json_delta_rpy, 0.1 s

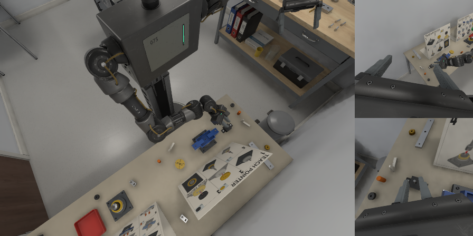R 472 127 914, 62 31 -72, 44 -90 0, 26. L 420 448 1351, 67 -52 -53, -70 -69 -20, 110. Base. Camera 579 -297 1837, -33 22 -92, 64 77 -4

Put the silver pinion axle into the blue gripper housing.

{"right": {"position": {"x": 3.2, "y": 1.8, "z": -5.6}}}
